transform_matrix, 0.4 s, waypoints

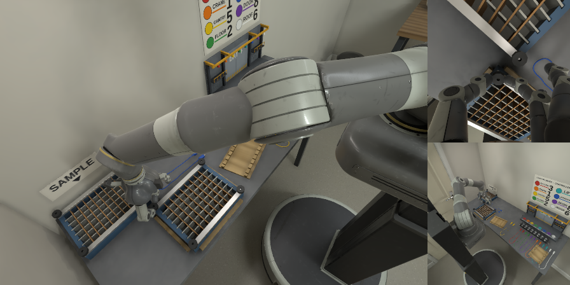R 560 465 868, 0 1 -100, 56 -83 -1, 20, tips 0 -24 175, 30 94 176, 0 20 177, -30 94 176. Base. Camera 165 565 1556, 43 -47 -77, -79 -61 -7
matrix: 0.831 0.556 -0.004 0.560 0.556 -0.831 0.006 0.465 0.000 -0.008 -1.000 0.868; gripper: 0.020; thumb: 0.000 -0.024 0.175; index: 0.030 0.094 0.176; middle: 0.000 0.020 0.177; ring: -0.030 0.094 0.176
base: 0.000 0.000 0.000

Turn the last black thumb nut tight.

matrix: 0.970 0.244 -0.003 0.559 0.244 -0.970 0.007 0.465 -0.001 -0.007 -1.000 0.868; gripper: 0.006; thumb: 0.000 -0.009 0.170; middle: 0.000 -0.002 0.168
